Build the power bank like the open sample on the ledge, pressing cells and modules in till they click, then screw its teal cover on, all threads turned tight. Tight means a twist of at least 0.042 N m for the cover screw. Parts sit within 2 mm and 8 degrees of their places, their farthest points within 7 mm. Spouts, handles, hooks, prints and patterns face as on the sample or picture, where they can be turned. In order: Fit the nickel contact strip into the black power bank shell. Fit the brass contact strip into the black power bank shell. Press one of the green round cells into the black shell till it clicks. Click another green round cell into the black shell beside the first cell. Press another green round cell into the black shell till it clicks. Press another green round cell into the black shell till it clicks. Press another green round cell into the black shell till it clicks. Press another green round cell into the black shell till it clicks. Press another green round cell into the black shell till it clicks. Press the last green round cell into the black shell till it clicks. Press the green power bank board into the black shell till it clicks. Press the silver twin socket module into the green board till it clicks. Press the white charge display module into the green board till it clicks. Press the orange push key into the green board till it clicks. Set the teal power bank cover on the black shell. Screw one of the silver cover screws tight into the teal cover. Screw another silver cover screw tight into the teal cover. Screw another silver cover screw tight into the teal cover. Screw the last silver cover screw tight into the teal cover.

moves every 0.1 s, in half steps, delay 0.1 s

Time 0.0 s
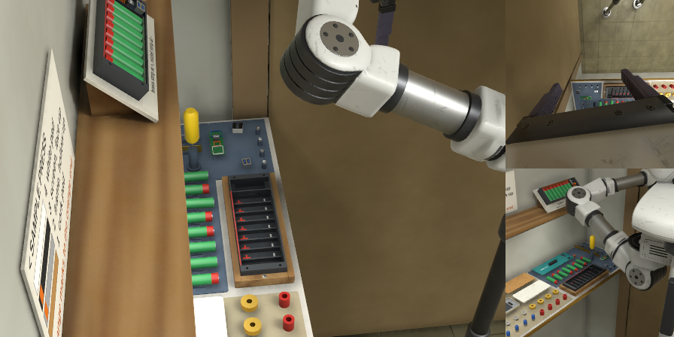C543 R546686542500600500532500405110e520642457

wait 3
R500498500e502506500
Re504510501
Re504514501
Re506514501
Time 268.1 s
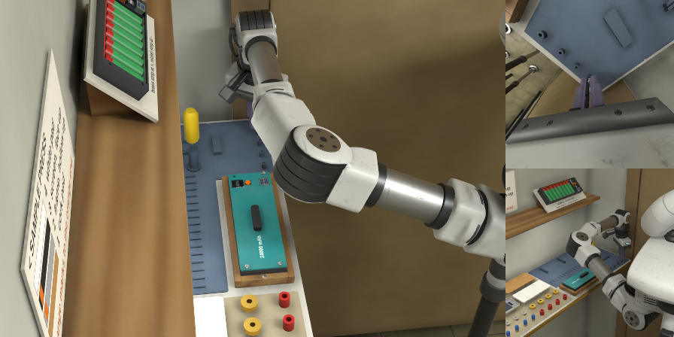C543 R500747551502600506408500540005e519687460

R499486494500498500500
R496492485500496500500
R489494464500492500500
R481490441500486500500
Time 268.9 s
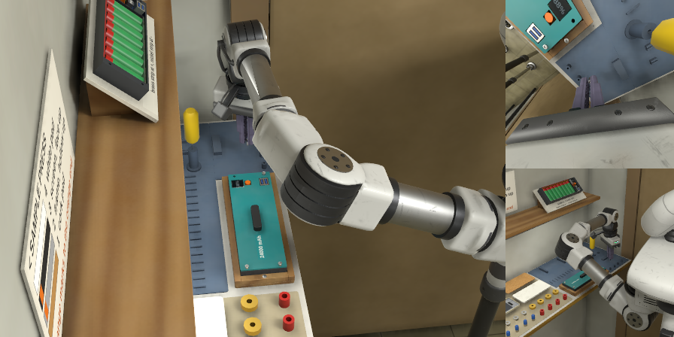C543 R494742529502600507403500523005e521684440

R475494412498480500500e510520427
R480498425498484500500e516504440
R486500450500490500500
R493500473500494500500
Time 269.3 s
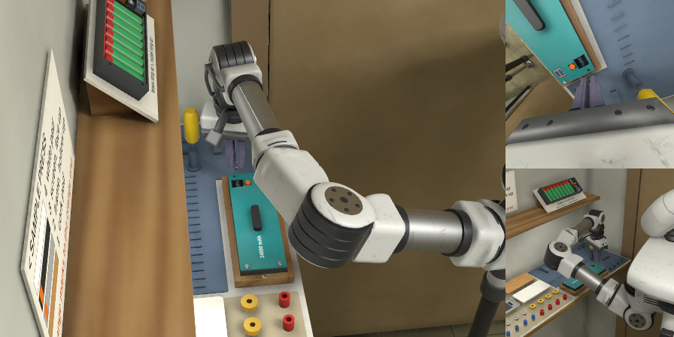C543 R490741514501600506401500512005e524687427

R497502490
hold
hold
hold
hold
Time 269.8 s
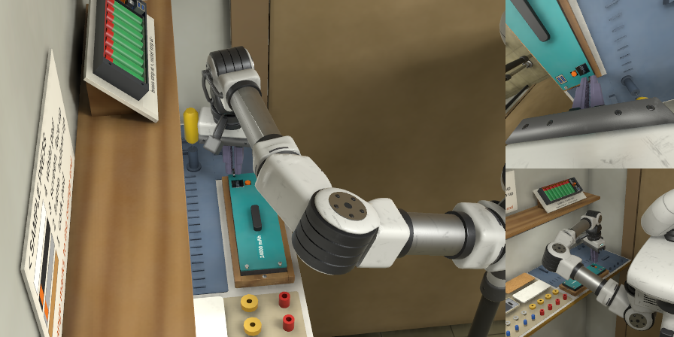C543 R489742513501600506401500511005e524687426

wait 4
R500502500
R502504500
R502506500
R500508500
R500510500
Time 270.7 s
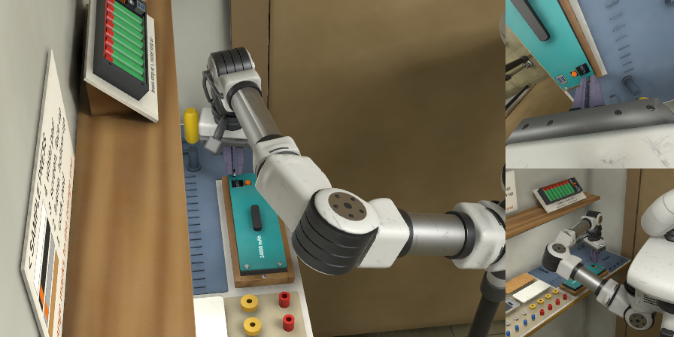C543 R490743513501600506401500511005e524687426

R500510500
R500508500
R500506500
R500504500
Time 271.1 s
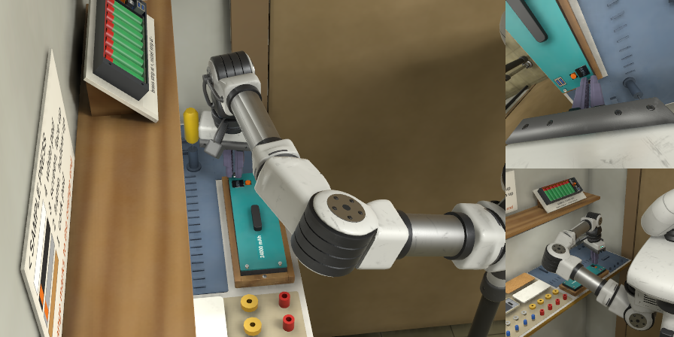C543 R490744513501600506401500511005e524688426

hold
hold
R500502500496538501500
R500502500491576505500
R500502500491604505500
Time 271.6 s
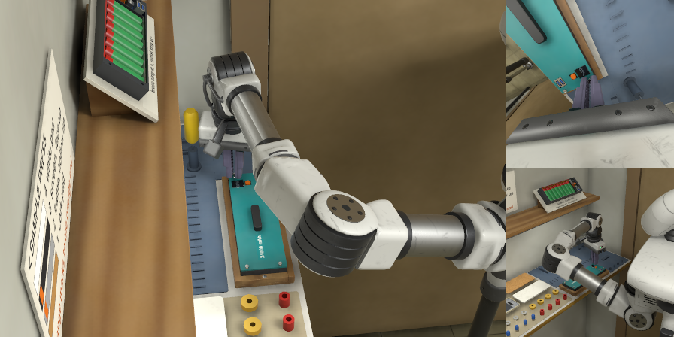C543 R490744513501600504404500528005e523688427

R500502500494616503500
R500502500496622501500
R500502500498624502500
R500502500500624502500e490534499
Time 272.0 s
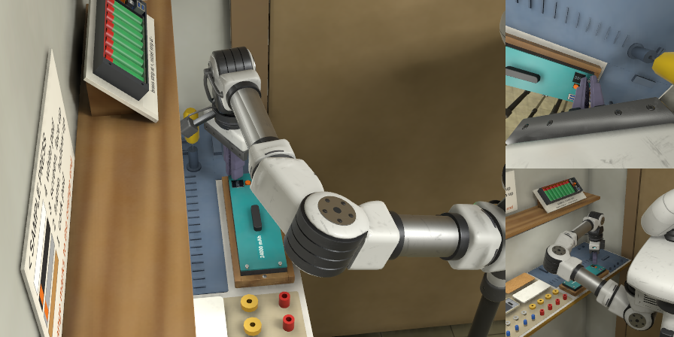C543 R490744513500600499455501589005e521693429

R500502500500624500500
R500502500500624500500
R500502500500624500500
R500502500500624500500
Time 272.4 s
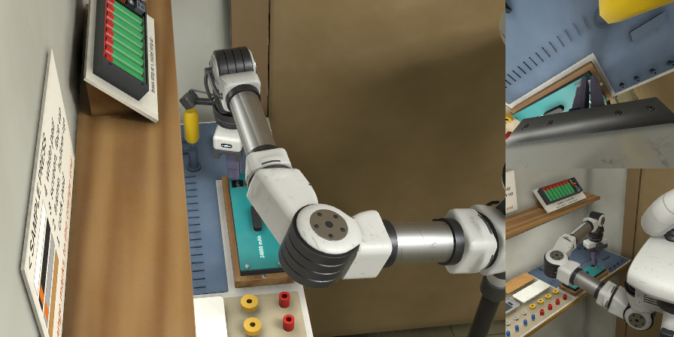C543 R490744513500600499540501591005e520698429

R500502500500624500500
R500502500500624500500
R500502500500624500500e500500502
R500502500498624500500
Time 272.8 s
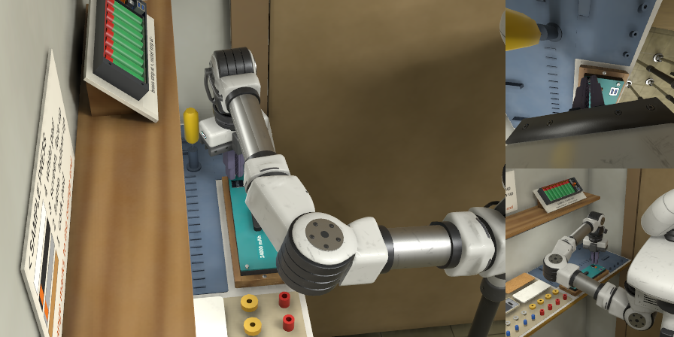C543 R490744513500600500596500526005e519701429

R500502500498622500500
R500502500500622500500
R500502502500624500500e500496502
R500502502500624500500e504484497
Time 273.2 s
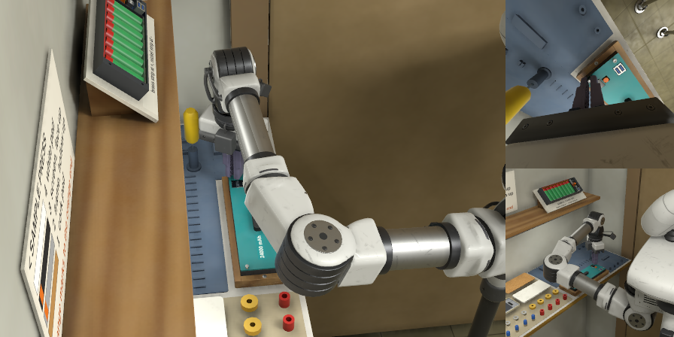C543 R490744513500600500582500442005e519702429

R500502500500624500500
R500502500498624500500
R500502500498622500500e498508502
R500502500500622500500e502490500
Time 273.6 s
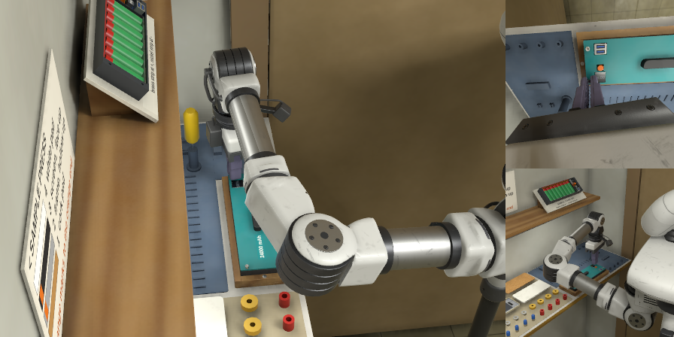C543 R490745513500600499506499400005e519702429

R500502500500622500500
R500502500500612500500
R500502500498594500510
R500502500498556500507
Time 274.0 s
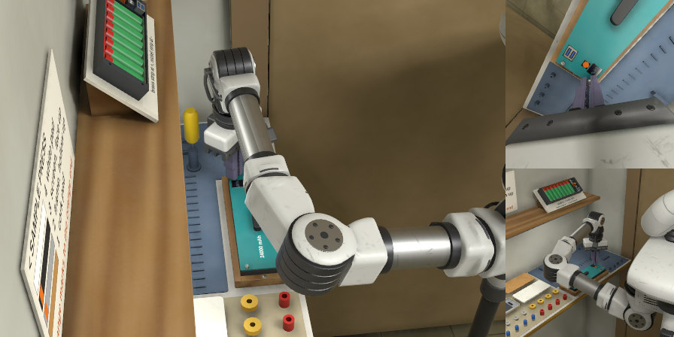C543 R490745513500600500431500427005e519703429

R500502500500522500500
hold
hold
hold
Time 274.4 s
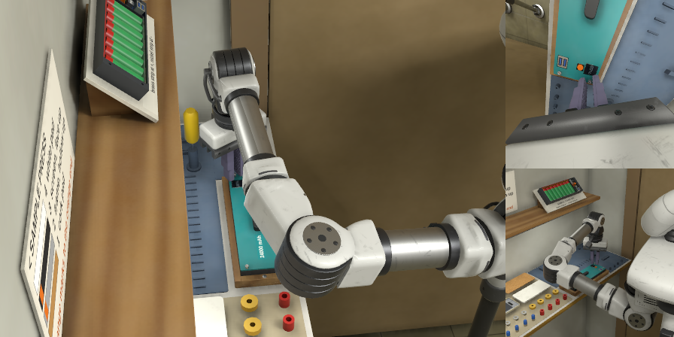C543 R490745513500600500420500440012e519703429

R500500500500492500500
R500500500500462500500
R500500500500426500500
R500500500500398500500
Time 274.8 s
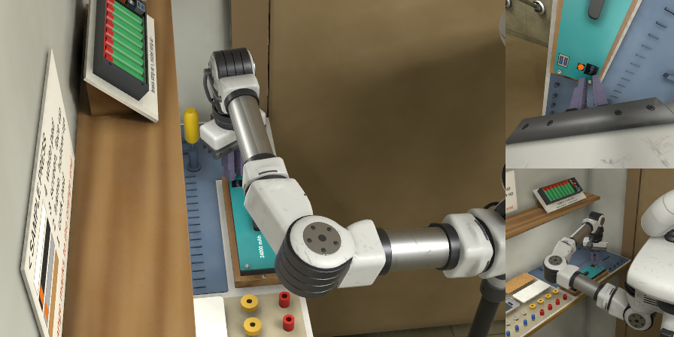C543 R490745513500600500432500427012e519702429

R500500500500384500500
R500500500500378500500
R500500500500376500500
R500500500500374500500
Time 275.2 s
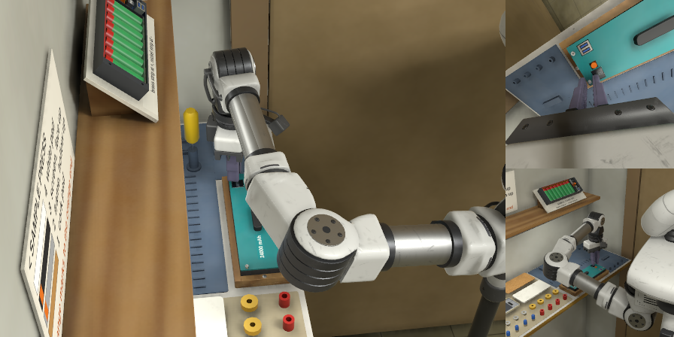C543 R490745513500600499508499400012e520697429

R500500500502374500500
R500498500502374500500
R500500498500376500500
R500500500500376500500
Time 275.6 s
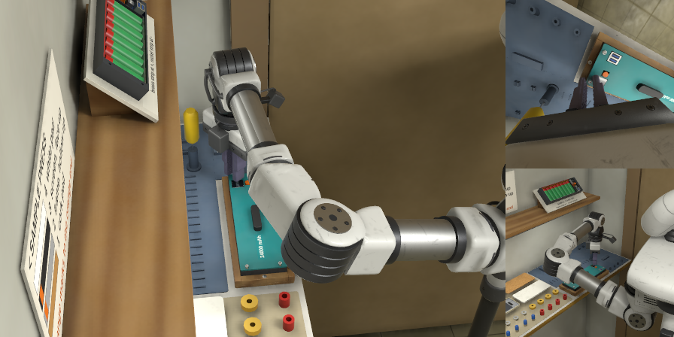C543 R490745513500600500583500444012e521692429

R500500500500376500500
R500500500502374500500e504488499
R500500500502374500500e500498498
R500500500500376500500
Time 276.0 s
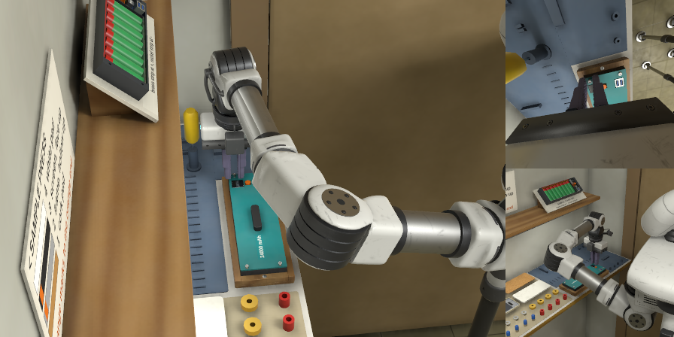C543 R490745513500600500595500530012e523689429

R500500500500376500500e498506500
R500500500500376500500
R500502500502374500500e498506498
R500498500500374500500e500500500
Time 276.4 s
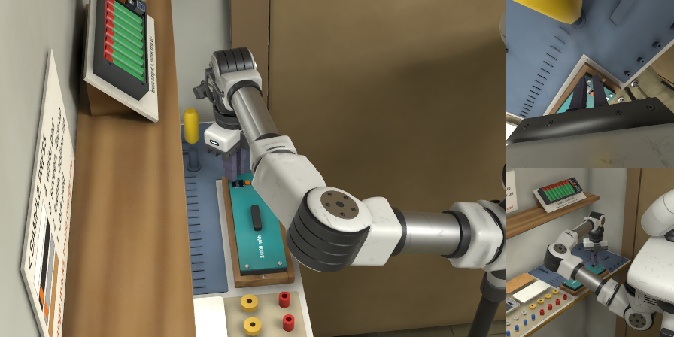C543 R489745513500600499536501593012e523688429

R502500500500376500500
R500500500500376500500e500502500
R500498500500376500500
R498500500502374500500e498504500
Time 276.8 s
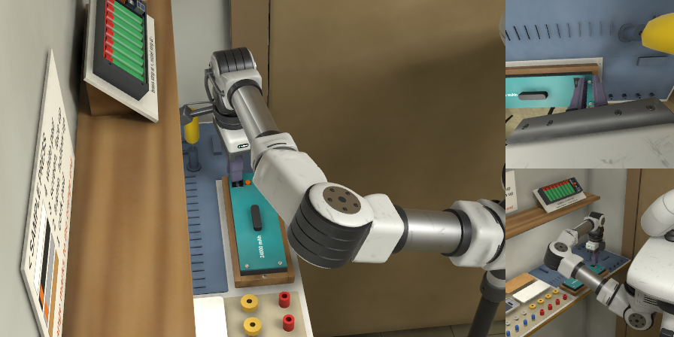C543 R490745513500600500450500587012e523688429

R500500500500376500488e498506500
R500502500500388500500
R500500500500406500500
R500498500500442500500
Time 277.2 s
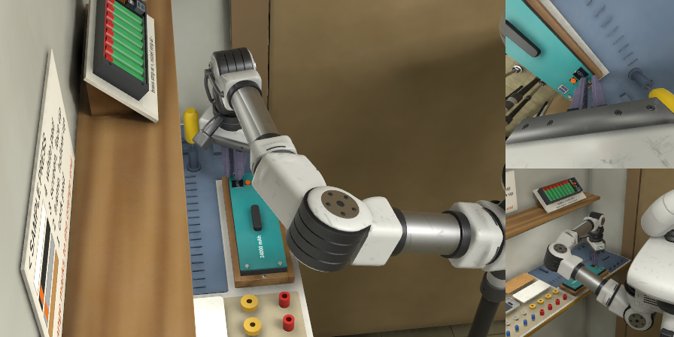C543 R490745513500600499402500521005e523687429

hold
hold
hold
R500498500500500500500
hold
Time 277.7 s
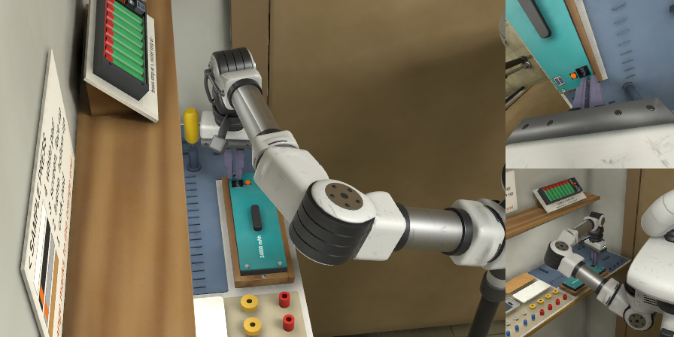C543 R490745513500600499400500504005e523686429

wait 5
R500496500500538500500
R500496500500576500500
R500498500500604500500e488532496
R500498500500616500500
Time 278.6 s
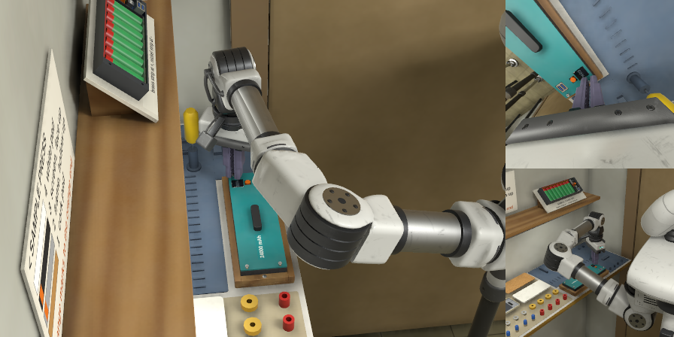C543 R490745513500600500412500547005e522690429

R500498500500624500500
R500498500500626500500
R500498500500624500500
R500498500500624500500
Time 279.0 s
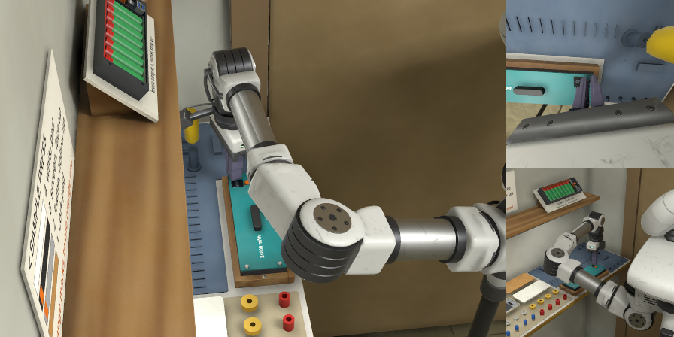C543 R490745513500600499481501598005e520695429

R500498500500624500500
R500498500500626500500e494528499
R500498500500626500500
R500500500500624500500
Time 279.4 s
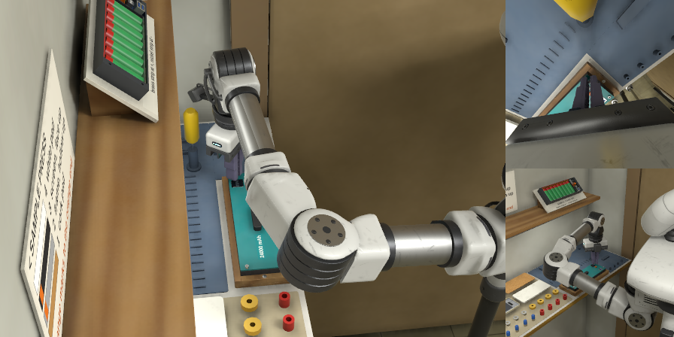C543 R490745513500600499565500576005e519701429

R500498500500624500500e498506502
R502498500500626500500e502490500
R502498500500626500500
R500498500500624500500
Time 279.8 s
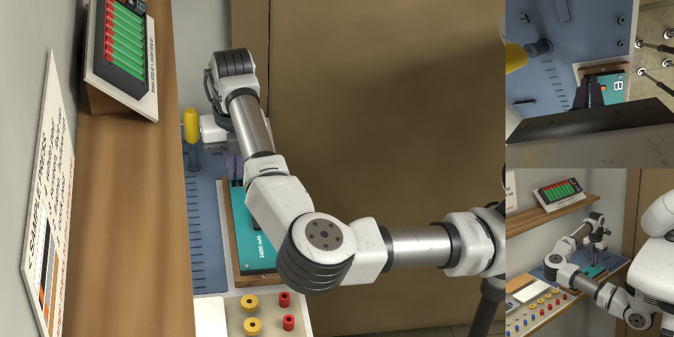C543 R490745513500600500600500496005e519701429

R500498500500624500500e498504504
R500498500500624500500e502486502
R500498500500626500500
R500498500500626500500
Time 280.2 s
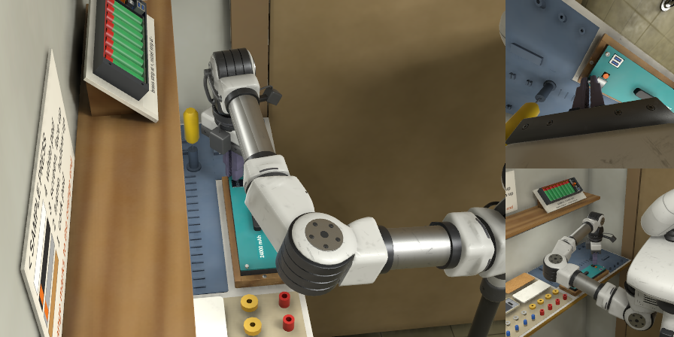C543 R490745513500600500560500420005e519701429

R500498500498624500500
R500498500500624502500e502488500
R500498500500626502500
R500498500500624500500
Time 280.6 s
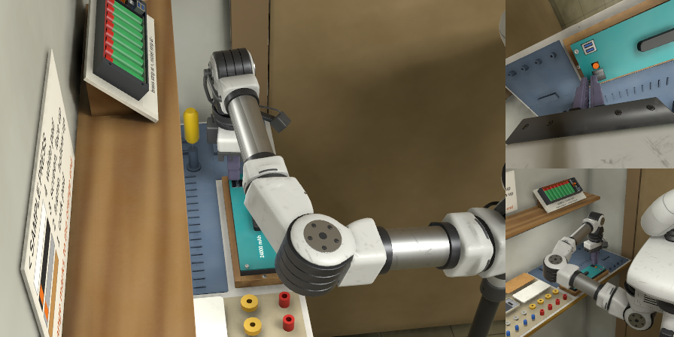C543 R489745513500600500475500403005e519701429

R502500500498612500500
R500498500500594500510
R500496500500558500507
hold
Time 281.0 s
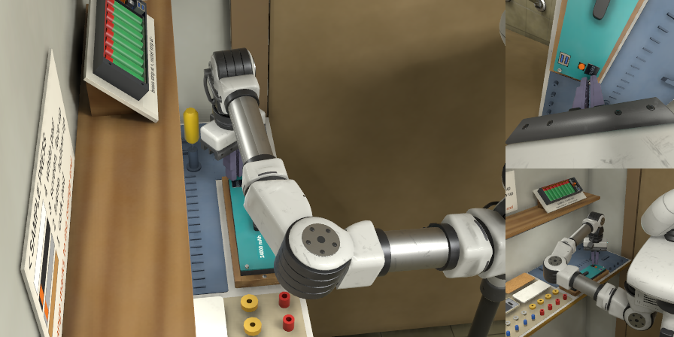C543 R490745513500600500421500439009e518704429

hold
R500502498500494500500
R500502498500462500500
R500500500500426500500
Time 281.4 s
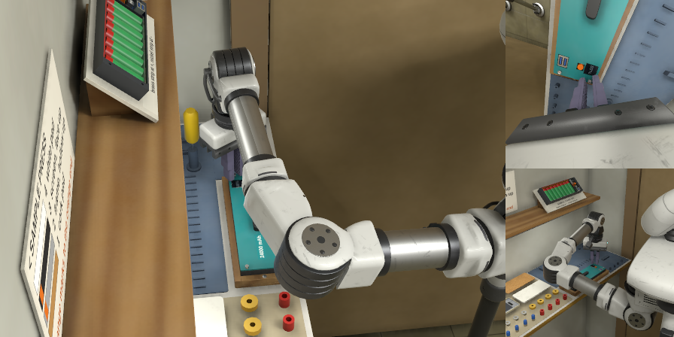C543 R490745513500600500427500432012e518703429

R502500502500398500500
R500500500500384500500
R500500500500376500500
R500500500500374500500
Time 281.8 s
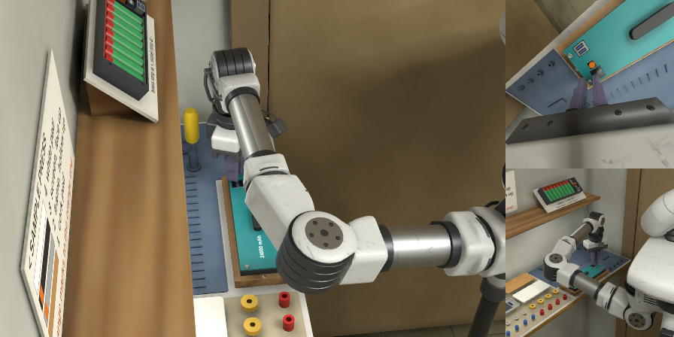C543 R490745513500600499497499400012e519699429

R500500500502376500500
R500500500502376500500
R500500500500376500500
R500498500500374500500
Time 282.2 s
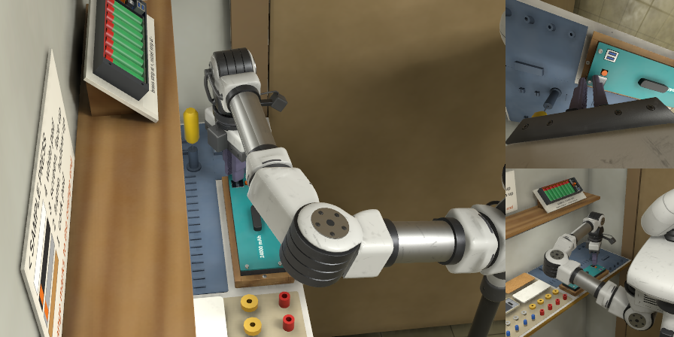C543 R490745513500600499576500435012e521695429

R500500500500374500500
R500500500502376500500
R500500500502376500500
R500498500500376500500e504490501
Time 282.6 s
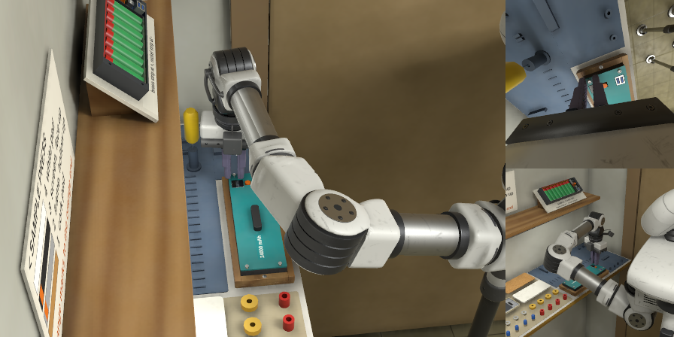C543 R490745513500600500598500519012e522689429

R500500500500374500500e502496500
R500502500500374500500e502496500
R500500500500376500500e500502498
R500498500502376500500
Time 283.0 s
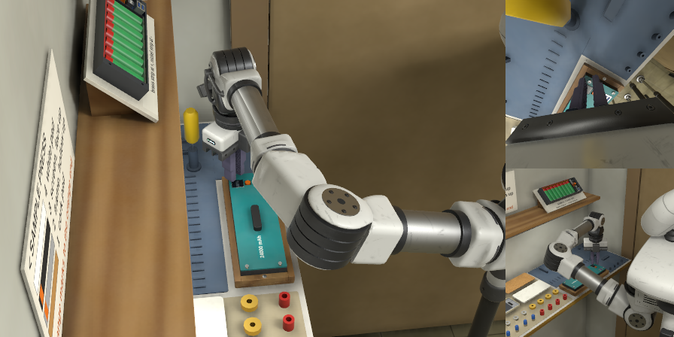C543 R490745513500600499546501589012e523688429

R500500500502376500500e498504498
R500500500500374500500e498504500
R500502500500374500500e500498502
R500500500500376500500e500502500
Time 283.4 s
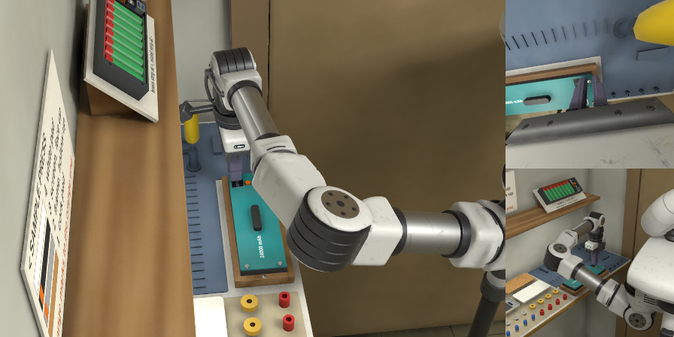C543 R490745513500600500459500591012e523688429

R500498500500376500500
R500500500500378498488e506484503
R500500500500388500500
R500500500500404500500
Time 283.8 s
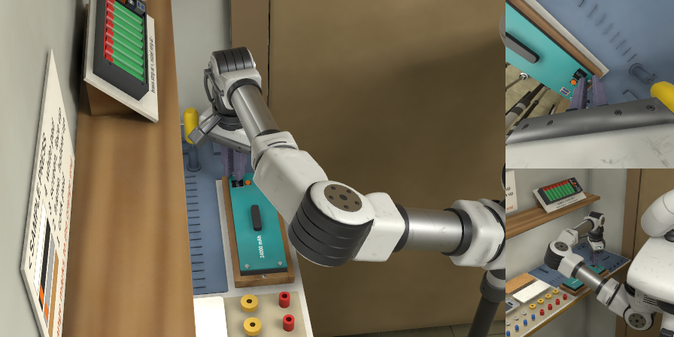C543 R490745513500600499404500529012e524685430

R500500500500442500500
R500500500500478500500
hold
hold
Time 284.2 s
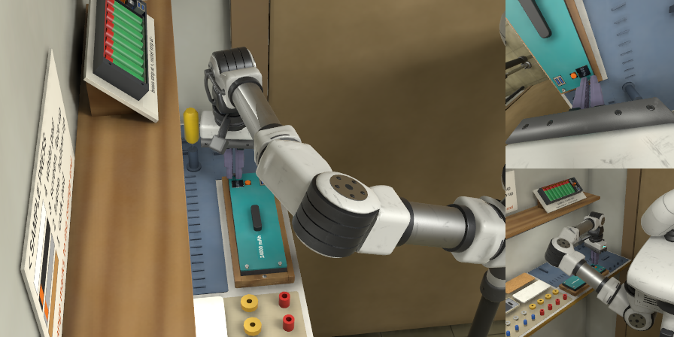C543 R490745513500600499400500504005e525683430

hold
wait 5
R500502500500536500500
R500502500500576500500
R500502500500604500500
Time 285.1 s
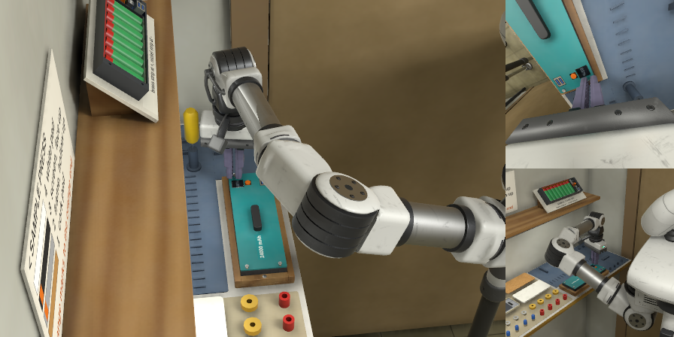C543 R490745513500600499402500520005e524685430

R500502500500618500500e487538494
R500502500500624500500
R500502500500626500500
R500502500500626500500
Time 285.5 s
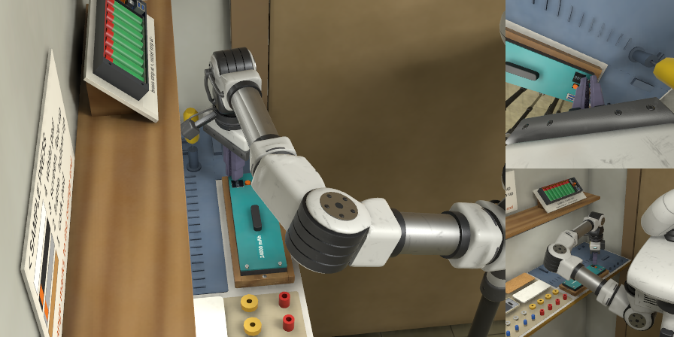C543 R490745513500600499450500586005e522692429

R500502500500626500500
R500502500500624500500
R500502500500624500500
R500502500500624500500
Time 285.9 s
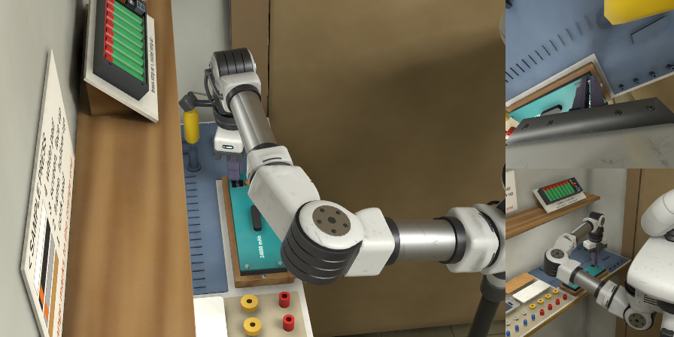C543 R490745513500600500536500593005e520697429

R500502500500626500500e491530505
R500502500498626500500
R500502500498624500500
R500502500500624500500e498506504
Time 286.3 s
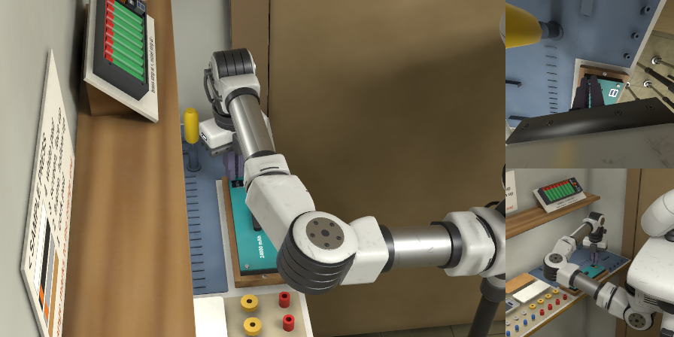C543 R490745513500600499595500530005e519702429

R500502500500626500500e502492498
R500502500500626500500
R500502500500624500500
R500502500500624500500
